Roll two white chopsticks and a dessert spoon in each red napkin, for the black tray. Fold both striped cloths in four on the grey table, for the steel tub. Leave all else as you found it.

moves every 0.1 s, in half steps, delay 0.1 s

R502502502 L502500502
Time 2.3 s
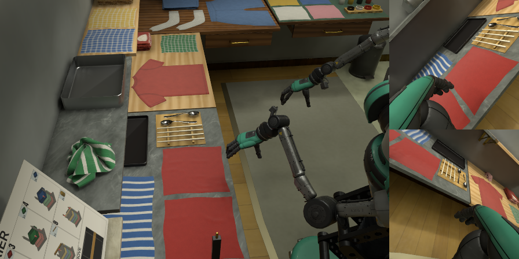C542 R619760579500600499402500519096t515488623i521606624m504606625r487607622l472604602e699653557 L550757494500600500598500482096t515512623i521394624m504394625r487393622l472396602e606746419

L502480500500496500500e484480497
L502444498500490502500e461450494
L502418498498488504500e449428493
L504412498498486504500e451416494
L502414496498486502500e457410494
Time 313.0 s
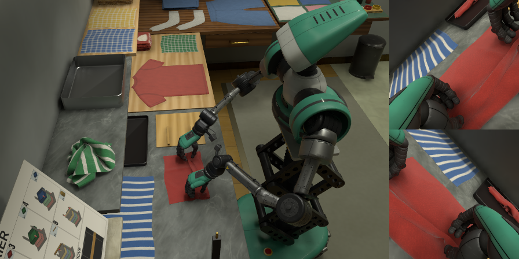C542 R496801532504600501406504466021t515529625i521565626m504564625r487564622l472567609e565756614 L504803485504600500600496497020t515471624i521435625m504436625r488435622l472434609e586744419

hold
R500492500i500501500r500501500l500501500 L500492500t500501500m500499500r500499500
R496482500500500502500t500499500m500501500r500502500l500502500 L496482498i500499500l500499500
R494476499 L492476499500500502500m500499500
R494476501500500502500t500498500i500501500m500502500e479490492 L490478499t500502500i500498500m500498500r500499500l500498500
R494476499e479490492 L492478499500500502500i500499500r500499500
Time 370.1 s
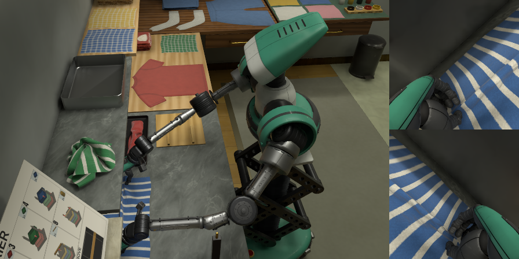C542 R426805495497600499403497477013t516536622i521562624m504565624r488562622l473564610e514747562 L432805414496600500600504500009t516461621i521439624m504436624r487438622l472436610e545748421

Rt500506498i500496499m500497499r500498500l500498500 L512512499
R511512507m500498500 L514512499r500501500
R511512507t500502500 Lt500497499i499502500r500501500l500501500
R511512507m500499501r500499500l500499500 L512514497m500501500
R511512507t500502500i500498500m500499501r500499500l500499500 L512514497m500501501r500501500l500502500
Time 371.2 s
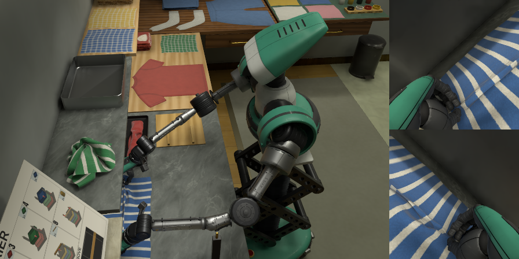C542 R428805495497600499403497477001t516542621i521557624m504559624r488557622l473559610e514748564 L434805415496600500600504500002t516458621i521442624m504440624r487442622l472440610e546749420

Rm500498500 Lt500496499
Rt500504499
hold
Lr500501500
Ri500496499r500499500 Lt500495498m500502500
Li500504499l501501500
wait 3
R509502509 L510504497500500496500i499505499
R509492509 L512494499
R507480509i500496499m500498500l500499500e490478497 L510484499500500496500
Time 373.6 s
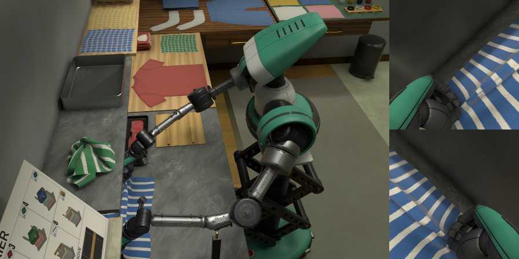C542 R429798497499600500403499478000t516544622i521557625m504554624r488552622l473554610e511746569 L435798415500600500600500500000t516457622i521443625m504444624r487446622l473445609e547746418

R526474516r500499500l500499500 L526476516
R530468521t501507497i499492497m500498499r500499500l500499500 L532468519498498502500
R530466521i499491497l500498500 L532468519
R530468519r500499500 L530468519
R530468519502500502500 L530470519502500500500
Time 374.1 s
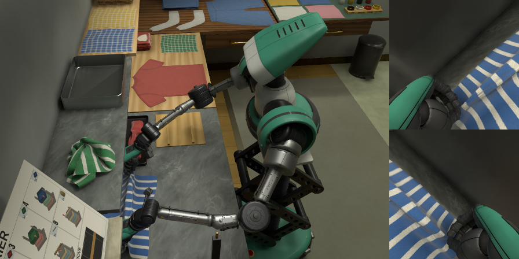C542 R436790501499600499403499478000t516544622i521556625m504553624r488551622l473552610e512747579 L441790420498600499600502501000t516457622i521443625m504444624r487446622l473445609e554745413

R530468519t501508497 L530470519
R530468517 L532468519
R532470517 L534468517
R534472517 L536472517500500500500
R534472517 L534474515
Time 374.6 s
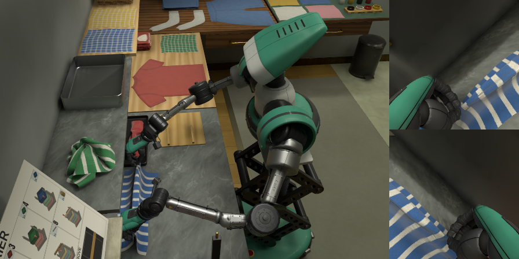C542 R443782506498600500403498478000t516544622i521556625m504553624r488550622l473552610e512748587 L449782425498600499600502500000t516457622i521443625m504444624r487446622l473445609e561742408

R534472517 L534472515
R534472517e497490516 L535472515
R534470515 L535472515
R534470515 L535472515
R532474517 L534474515
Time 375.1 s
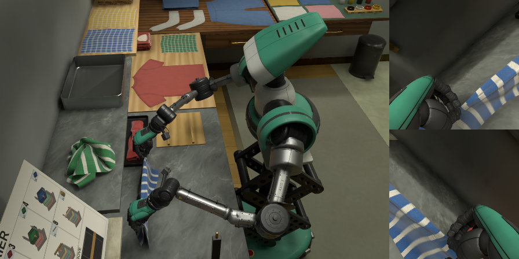C542 R450774510498600500403498478000t516544622i521556625m504553624r488550622l473552610e513747592 L456774428497600499600503500000t516457622i521443625m504444624r487446622l473445609e566739405

R524478524 L528480520
R519482528 L520484526
R515486531 L517486529
R515488531 L515486529
R515486531 L515486529
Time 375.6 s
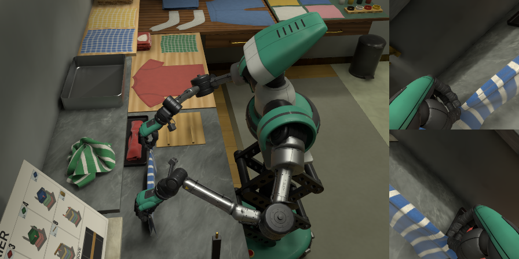C542 R456769517498600500403498478000t516544622i521556625m504553624r488550622l473552610e514747598 L461769435498600500600502501000t516457622i521443625m504444624r487446622l473445609e568736403

R515486531 L515486529
R515486531 L517486531
R513488529 L517488529
R510492519 L512492517
hold
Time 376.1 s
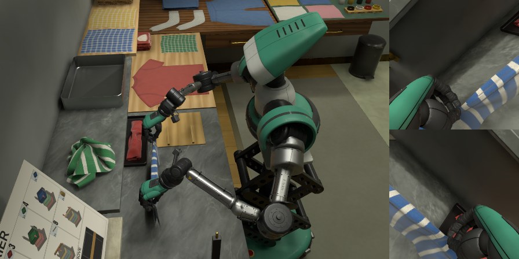C542 R459765524498600500403498478000t516544622i521556625m504553624r488550622l473552610e516746605 L465765443498600500600502500000t516457622i521443625m504444624r487446622l473445609e567736404

hold
hold
hold
hold
L506502497
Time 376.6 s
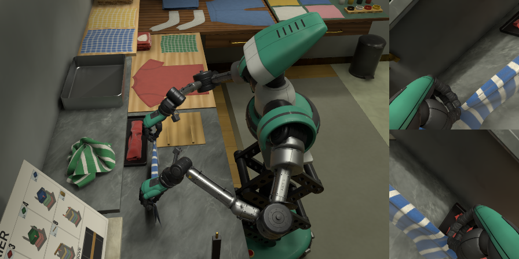C542 R459765524498600500403498478000t516544622i521556625m504553624r488550622l473552610e516746606 L465765443498600500600502500000t516457622i521443625m504444624r487446622l473445609e567736404

hold
hold
hold
hold
hold
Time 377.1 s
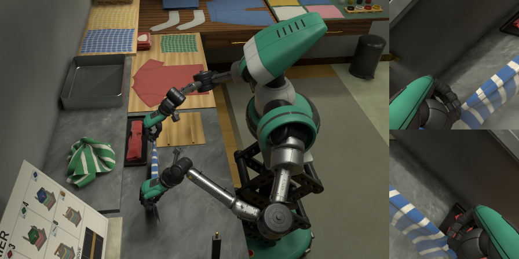C542 R459765524498600500403498478000t516544622i521556625m504553624r488550622l473552610e516746606 L465765443498600500600502500000t516457622i521443625m504444624r487446622l473445609e567736403

hold
hold
hold
hold
hold
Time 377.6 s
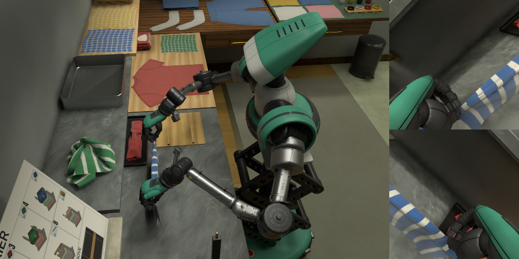C542 R459765524498600500403498478000t516544622i521556625m504553624r488550622l473552610e516746606 L465765443498600500600502500000t516457622i521443625m504444624r487446622l473445609e567736403

R508512503 L508510501
R513522507 L512522505
R515528509 L517528507
R515528509 L519526506
R521526506 L522526504
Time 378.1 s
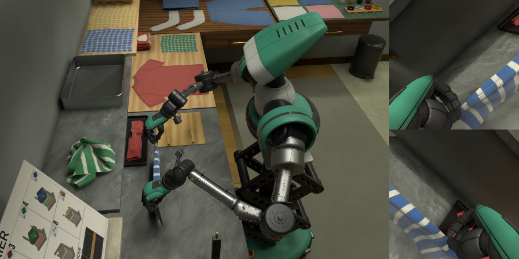C542 R461769526498600500403498478000t516544622i521556625m504553624r488550622l473552610e518748608 L467770444498600500600502500000t516457622i521443625m504444624r487446622l473445609e569736403

R529526505 L528526503
R531526507e511506513 L532526503
R533526507e511506513 L535524505
R531526507 L535526505
R533528505 L533526505
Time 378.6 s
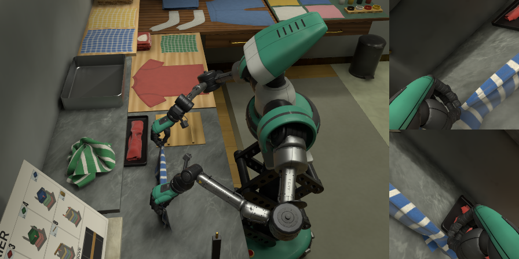C542 R467776527498600500403498478000t516544622i521556625m504553624r488550622l473552610e522750612 L474776446497600499600503500000t516457622i521443625m504444624r487446622l473445609e575734401

R531526505 L532526503
R531526505 L534526503
R533528505 L534526503
R533528505 L534526501
R530528503 L534528501
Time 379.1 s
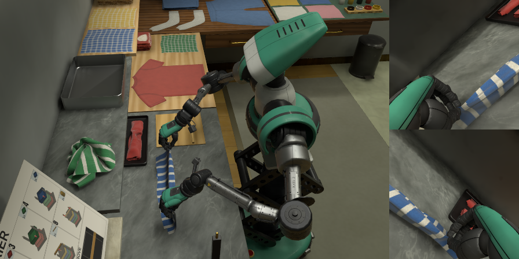C542 R475783528498600500403498478000t516544622i521556625m504553624r488550622l473552610e526753615 L481783447497600499600503500000t516457622i521443625m504444624r487446622l473445609e580728399

R532530501 L534528499
R532530503 L534528499
R532528503 L534528499
R530528503 L534528501
R530530503 L534528501
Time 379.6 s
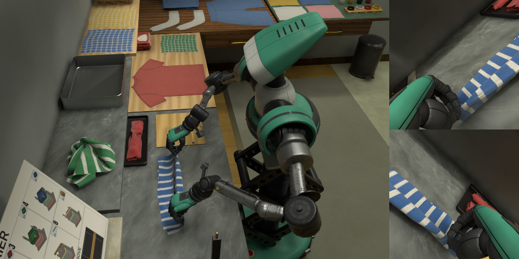C542 R483790529498600500402498478000t516544622i521556625m504553624r488550622l473552610e531756618 L489790447497600499600503500000t516457622i521443625m504444624r487446622l473445609e584722398

R530528503 L534526501502498500500
R530526503 L532524499
R530524503 L532524499500500500500
R530524503e505502506 L532524501
R530524503 L532524501
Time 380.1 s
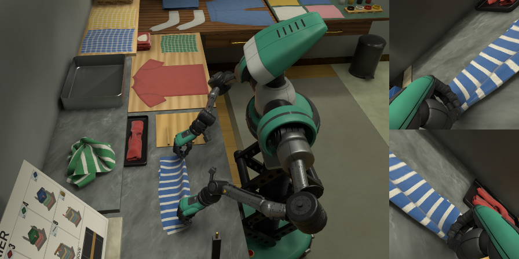C542 R490797530498600500402498478000t516544622i521556625m504553624r488550622l473552610e536759620 L496797448498600500600502500000t516457622i521443625m504444624r487446622l473445609e586716397

R526524504 L530522501
R518516502 L522514500
R508506501
hold
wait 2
R492486499500494500500 L494486497
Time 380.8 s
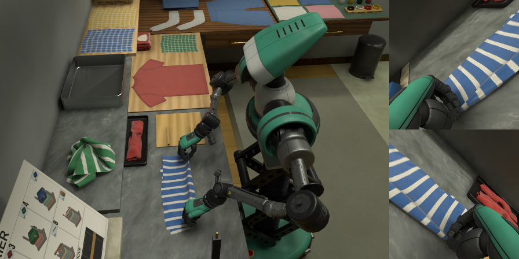C542 R495801530498600500402498478000t516544622i521556625m504553624r488550622l473552610e538760621 L501801449498600500600502500000t516457622i521443625m504444624r487446622l473445609e586714397

R480470498500492500500 L484470495
R474464498500490502500 L477464494
R476466498500490500500 L480466496
R476464498500490500500 L480464496
R478464496500490500500 L480464496
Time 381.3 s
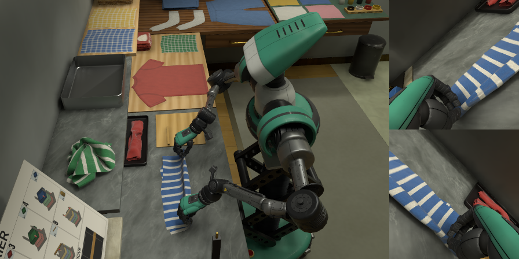C542 R489794530498600500404498471000t516544622i521556625m504553624r488550622l473552610e535757621 L496794448498600500600502500000t516457622i521443625m504444624r487446622l473445609e586714397

R478464496500492500500 L477464494
R476464498500492500500 L477466494
R476466498500492500500 L478466496
R476468498500492502500 L478468496
R476468498500492500500 L477468494e477554508
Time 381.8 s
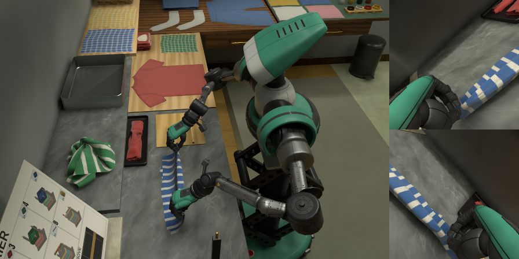C542 R482783529498600500407498463000t516544622i521556625m504553624r488550622l473552610e529752620 L488783448498600500600502500000t516457622i521443625m504444624r487446622l473445609e584719397

R476468498498492500500 L478468496e475554508
R476466498498492500500 L478468496
R476468498500492500500 L477468494
R476468498500492502500e477480488 L477468494498500502500
R476468498500492502500 L475468494
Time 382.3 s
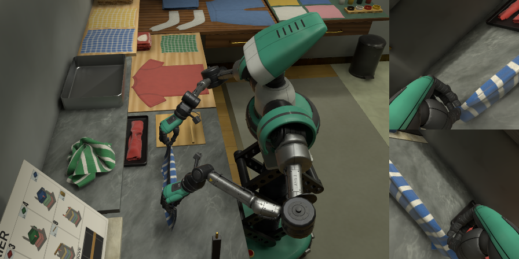C542 R475775528498600499410498457000t516544622i521556625m504553624r488550622l473552610e526749619 L481775447498600500600502500000t516457622i521443625m504444624r487446622l473445609e581724398

R476468498500492500500 L476468496
R476468496500492500500 L478468496
R476466498500492500500 L478468496
R478470498500494500500 L478470496
R488480499498496500500 L488482497
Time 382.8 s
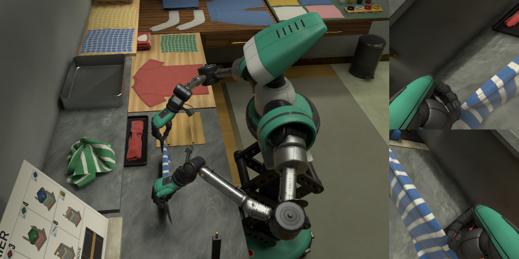C542 R468767528498600500414498450000t516544622i521556625m504553624r488550622l473552610e521744618 L474767446498600500600502500000t516457622i521443625m504444624r487446622l473445609e574731400

hold
R502500502 L504500498
hold
hold
hold
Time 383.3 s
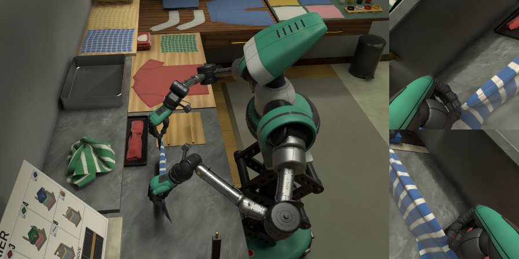C542 R466764527498600499414498448000t516544622i521556625m504553624r488550622l473552610e520743617 L472764446498600500600502500000t516457622i521443625m504444624r487446622l473445609e572733401

L504502498
R502504502
hold
hold
hold
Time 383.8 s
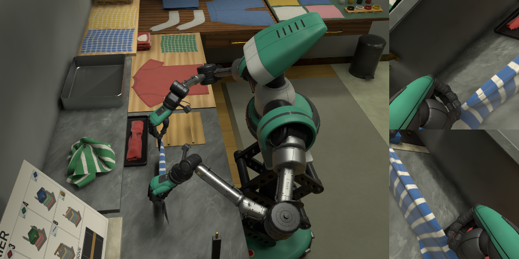C542 R466764527498600499414498448000t516544622i521556625m504553624r488550622l473552610e520743617 L472764446497600500600503500000t516457622i521443625m504444624r487446622l473445609e572733401

hold
hold
hold
hold
hold
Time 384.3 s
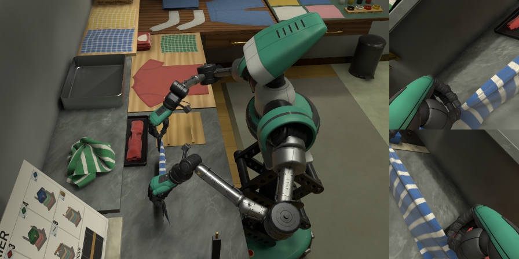C542 R466764527498600499414498448000t516544622i521556625m504553624r488550622l473552610e520743617 L472764446497600500600503500000t516457622i521443625m504444624r487446622l473445609e572733401

hold
hold
hold
hold
hold
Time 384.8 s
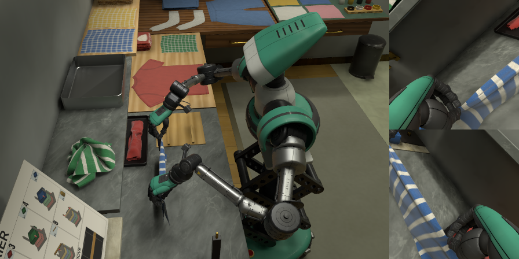C542 R466764527498600499414498448000t516544622i521556625m504553624r488550622l473552610e520743617 L472764446497600500600503500000t516457622i521443625m504444624r487446622l473445609e572733401

hold
hold
hold
hold
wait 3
R517500490504504496500 L517502488499500494500
